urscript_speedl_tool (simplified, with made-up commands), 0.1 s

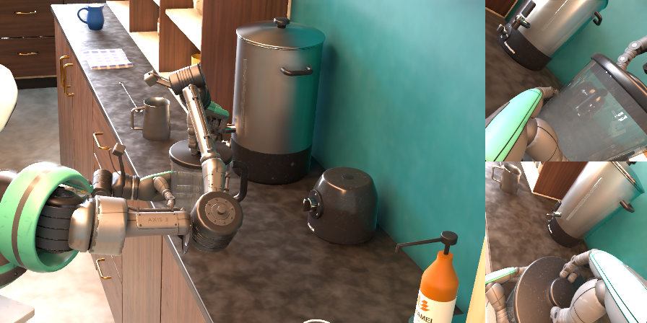R -47 779 1693, -1 100 1, 46 0 89, 47, tips 15 13 124, 24 74 126, 6 75 125, -10 43 56, -22 42 51. L -59 910 1696, 85 9 -51, -51 -1 -86, 96, tips 14 35 107, 20 -117 118, 4 -115 119, -12 -114 118, -28 -108 100. Camera 1011, 3 43 90, 100 -6 0

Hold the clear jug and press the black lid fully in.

right: speedl(in_tool([0.000, 0.000, 0.000, 0.00, 0.00, 0.00]), a=5)
right: rq_move(122)
right: set_thumb([0.000, -0.014, 0.000])
right: set_index([0.001, 0.010, 0.000])
right: set_middle([0.000, 0.011, 0.001])
right: set_ring([0.000, 0.000, 0.000])
right: set_little([0.000, 0.000, 0.000])
left: speedl(in_tool([0.000, 0.000, 0.000, 0.00, 0.00, 0.00]), a=5)
left: rq_move(0)
left: set_thumb([0.000, 0.000, 0.000])
left: set_index([0.000, -0.007, -0.011])
left: set_middle([0.000, -0.015, -0.011])
left: set_ring([-0.002, -0.014, -0.011])
left: set_little([0.000, -0.010, 0.000])
